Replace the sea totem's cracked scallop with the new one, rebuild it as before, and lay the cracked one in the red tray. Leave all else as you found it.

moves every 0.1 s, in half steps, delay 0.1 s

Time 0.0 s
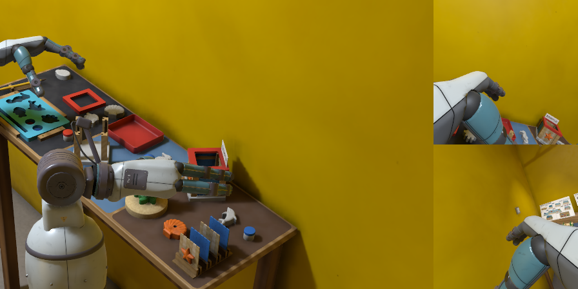C535 R509708515564546561577463447119t521486652i530630654m506630655e453803460 L422743652578544455442522422119t521513652i530370654m506370654e311821619

hold
B505501500
B518504500
B533508500
B544511501
B544512501
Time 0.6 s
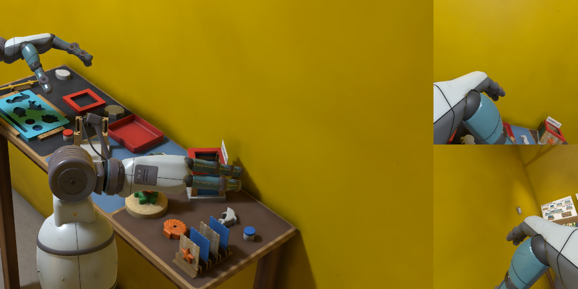C535 R516708520564546561576463447119t521486652i530630654m506630655e458803463 L429742656578544455442522422119t521514652i530370654m506370654e317821623

B535509501
B518505500
hold
hold
hold
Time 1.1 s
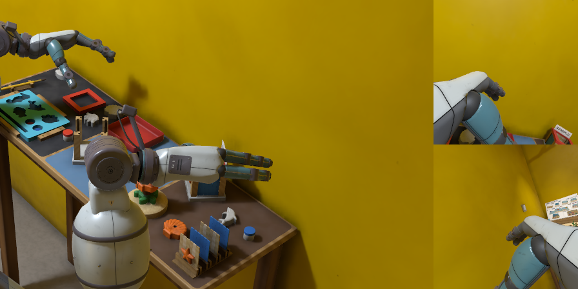C535 R527709528564546561577463448119t521486652i530630654m506630655e471803472 L439743665578544455442522422119t521514652i530370654m506370654e329821632

hold
hold
hold
hold
hold
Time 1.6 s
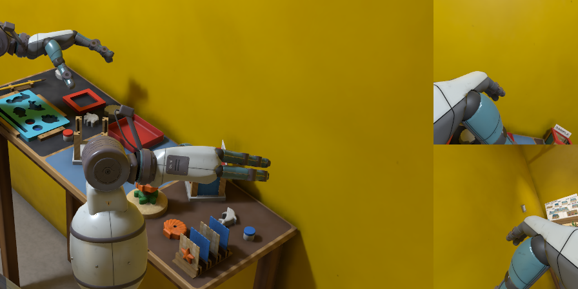C535 R526708528564546561577463448119t521486652i530630654m506630655e470803472 L439743664578544455442522422119t521514652i530370654m506370654e328821631

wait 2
R500500500
hold
R500502500e491500496 L500502500e498496492
Re485500492 Le497494486
Re481498489 Le496492484
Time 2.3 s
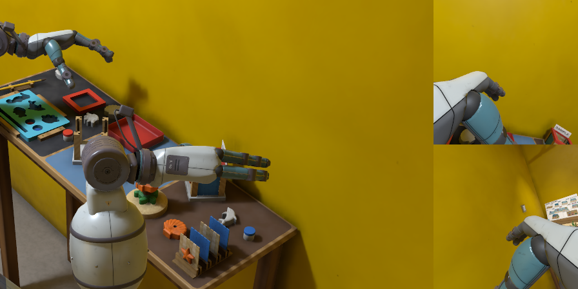C535 R527709528564546561577463448119t521486652i530630654m506630655e470803472 L439743664578544455442522422119t521514652i530370654m506370654e328821631

Re479498490 Le495490482
Re477496490 Le494488480
Re474496489 Le495486478
R500502500e470496486 Le494486476
Re468494485 Le493484474
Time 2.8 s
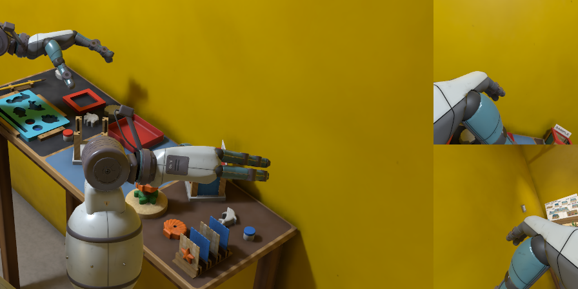C535 R527709528564546561577463448119t521486652i530630654m506630655e464802469 L439743664578544455442522422119t521514652i530370654m506370654e327818626

Re464492483 Le492482471
R500502500e461490482 Le492480468
Re459490481 Le494478467
Re459488481 Le492476468
Re458486479 Le492474466
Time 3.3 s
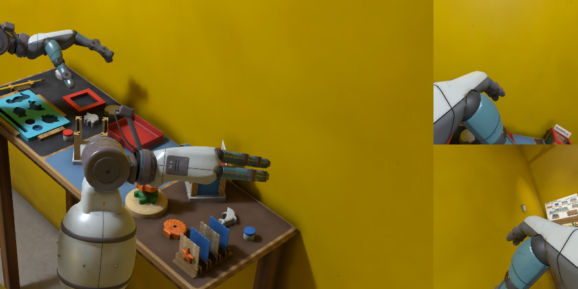C535 R527709528564546561577463448119t521486652i530630654m506630655e455800465 L439743664578544455442522422119t521514652i530370654m506370654e325813618

Re456484480 L500502500e492472466
R500502500e454484481 Le493472465
Re454482481 Le494470467
Re454480481 Le492468468
Re454478481 Le492468468
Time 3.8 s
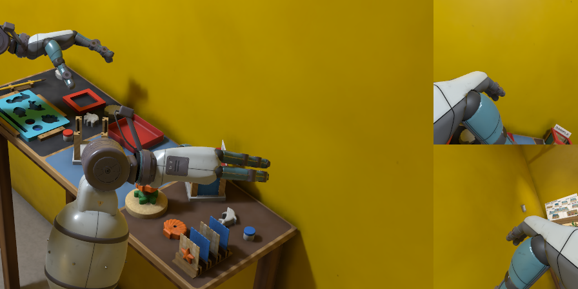C535 R527709528564546561577463448119t521486652i530630654m506630655e444796460 L439743664578544455442522422119t521514652i530370654m506370654e324806610

R500502500e455478483 Le494468467
Re455476483 Le495468469
Re455474483 Le495466469
Re455472483 Le495464469
Re453470484 Le495462469
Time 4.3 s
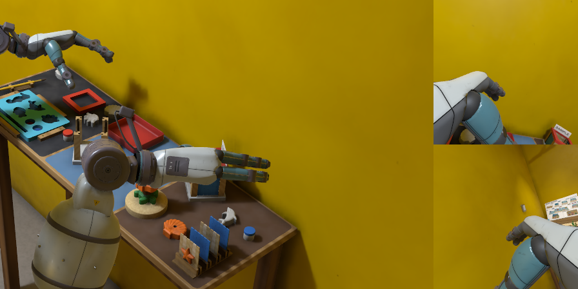C535 R527709528564546561577463448119t521486652i530630654m506630655e433790455 L439743664578544455442522422119t521514652i530370654m506370654e322798601

R500502500e452468482 Le496460471
Re452466482 Le496460471
R499502498e453466484 L501502502e496460471
Re454464485 Le499460471
R500502500e456462484 Le499458471
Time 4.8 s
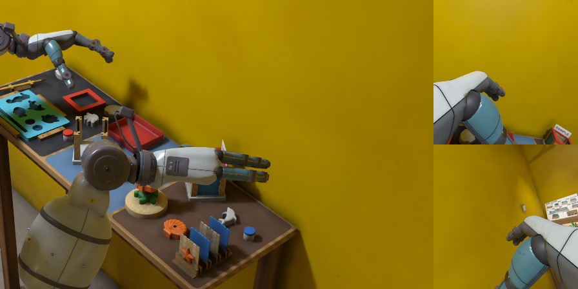C535 R527709528564546561577463448119t521486652i530630654m506630655e421782451 L439743664578544455442522422119t521514652i530370654m506370654e321788593

Re457460486 Le498456474
Re457458486 Le498456474
Re458458488 Le501456475
Re461456489 Le501456475
R498500501e462456488 L500500500e503456476
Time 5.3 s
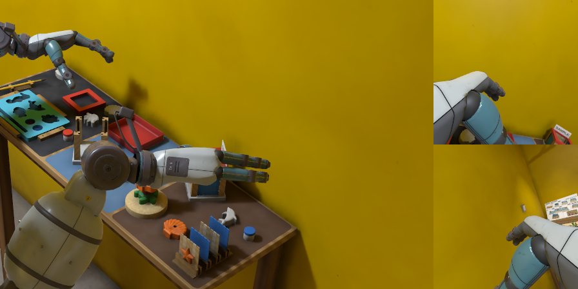C535 R527709528564546561577463447119t521486652i530630654m506630655e410771447 L439743664578544455442522422119t521514652i530370654m506370654e321777586

Re465456489 Le504458478
Re471464492 L500498500e502466483
R500500500e478472496 Le501472488
Re485478497 L500500500e502478490
R500494500e487480497 Le504482494
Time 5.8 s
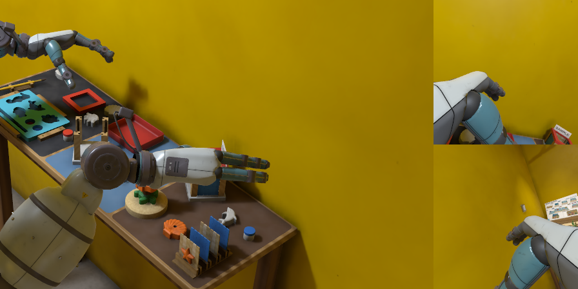C535 R526709528564546561577463448119t521486652i530630654m506630655e401761445 L439744664578544455442522422119t521514652i530370654m506370654e321767581

Re490484498 L501496502e502484495
R500496500 L500496500e501488497
R500494500 Le501490497
L500496500
L501496502
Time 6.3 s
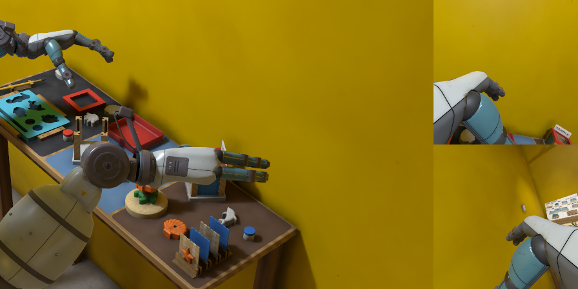C535 R526709528564546561577463447119t521486652i530630654m506630655e398757444 L439743664578544455442522422119t521514652i530370654m506370654e322763579

hold
hold
hold
hold
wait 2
R500498500 Li501500500m501500500
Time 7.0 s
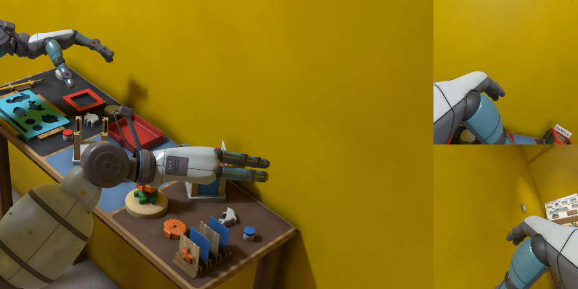C535 R526709528564546561577463447119t521486652i530630654m506630655e398757444 L439743664578544455442522422119t521514652i530370654m506370654e322763579

Li503500500m502500500
Lm503500500
Li502499500
hold
Li501500500
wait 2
Ri499500500m500498500
Ri497500500m500476498
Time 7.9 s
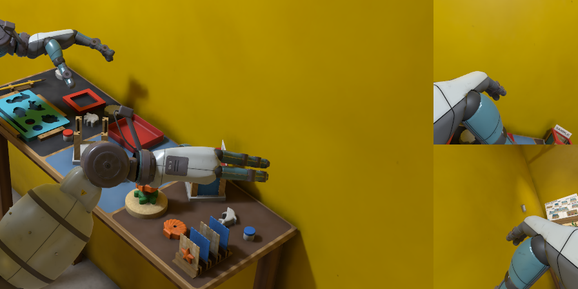C535 R526709528564546561577463447119t521486652i530630654m506630655e398757444 L439743664578544455442522422119t521514652i534370654m509370654e322763579

Ri494500500m500446482
Ri493500499m502435454
Rm503454449
Rm502481465
hold
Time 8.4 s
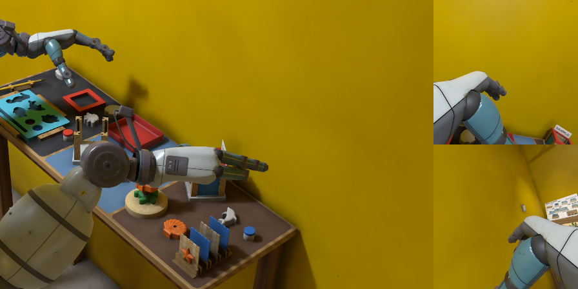C535 R526709528564546561577463447086t521486652i522626654m508559612e398757444 L439743664578544455442522422119t521514652i534370654m509370654e322763579

Rm500498492
Rm500500494
R499500503
R495500512500498500500e503496496
R488504529501494502500e510492488
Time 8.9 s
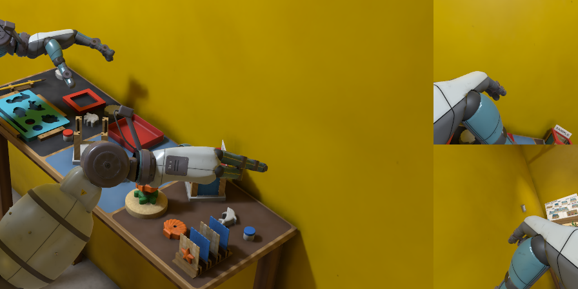C535 R526709528564546561577463447083t521486652i522626654m508555593e398757445 L439743664578544455442522422119t521514652i534370654m509370654e322763579

R477508548505492504500e518488482
R467518562505488506500e524488476
R455522575506486508500e532484470
R445534580505484511500e537480463
R437542582506484512500e542474458
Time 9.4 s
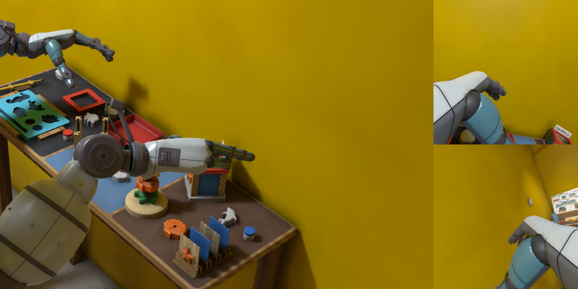C535 R519712541557546568582468453084t521486652i522626654m508555593e403754440 L439743664578544455442522422119t521514652i534370654m509370654e322763579

R427558576506484515500e542470454
R419568566505484518500e541466449
R416578555501484520500e542462447
R415586539499486521500e542460447
R418590524498490521500e540460450
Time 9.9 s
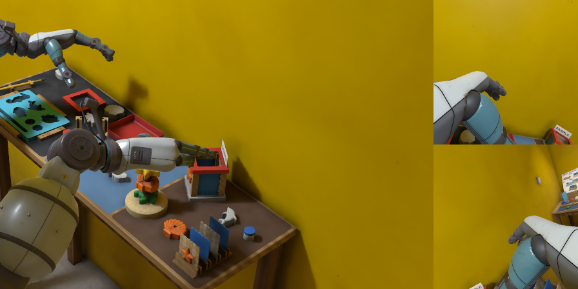C535 R499728560541550576591482462084t521486652i522626654m508555593e412747429 L439743664578544455442522422119t521514652i534370654m509370654e322763579

R421592509498494521500e534462453
R431584497497496520500e532462457
R440578488496496518500e527466461
R452564484496498513500e522472468
R463550485497498511500e517478476
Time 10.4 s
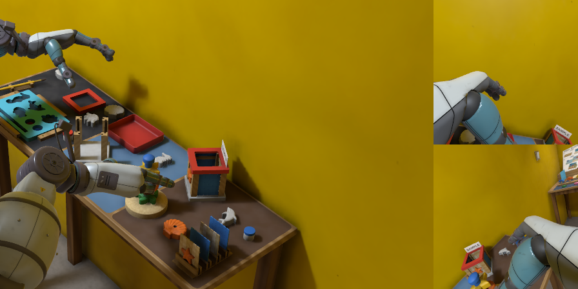C535 R480750563529557577594497467084t521486652i522625654m508555593e420739418 L439743664578544455442522422119t521514652i534370654m509370654e322763579

R476532488497498508500e512484485
R487516493e507490492
Re505494497
R500500500
hold
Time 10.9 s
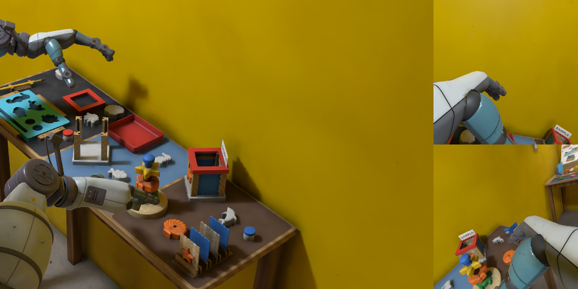C535 R474758560525559576595501468084t521486652i522625654m508555593e422735414 L439743664578544455442522422119t521514652i534370654m509370654e322763579

hold
L502498499
L505494497
L514486493502504499500
L528474488504506498500
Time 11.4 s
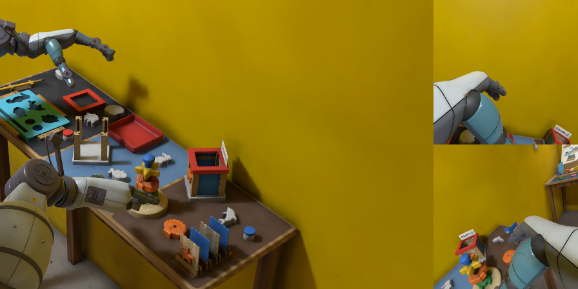C535 R474758560525560576595502468084t521486652i522625654m508555593e422735414 L439742664578544455442522422119t521514652i534370654m509370654e322763579

L540460482504508495500
L550448474506512495500e521496532
L559438465506514495500e524494542
L565426460508516494500e531492547
L571418450511518495500e537490551
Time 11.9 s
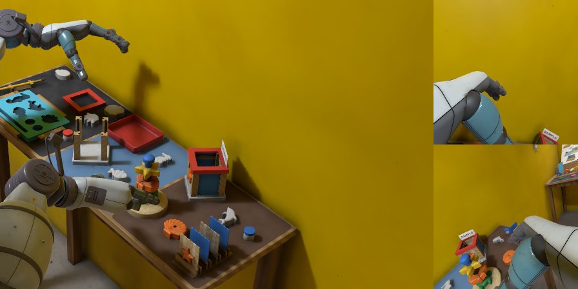C535 R474758560525560576595502468084t521486652i522625654m508555593e422735414 L450731658575544450436527428119t521514652i534370654m509370654e327762586

L574408439512520494500e543486557
L574404430514522493500e545482560
R500500500 L572400420514524493500e547478566
L567398412517526494500e550472571
L561400404518526495500e552466575
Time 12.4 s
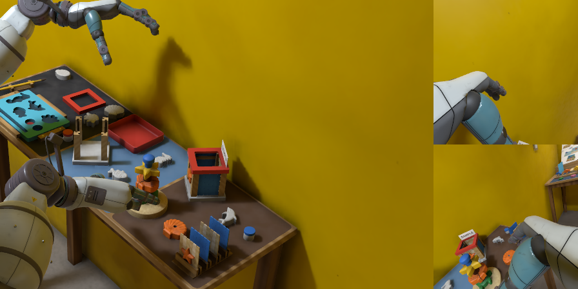C535 R474758560525560576595501468084t521486652i522625654m508555593e422735414 L469708641567546442426538445119t521514652i534370654m509370654e338758601

L554400396521526496500e553462576
L547406390521526498500e554456578
L537416384521528498500e553450581
L527424383522526500500e549444583
L517438384525526501500e547438582
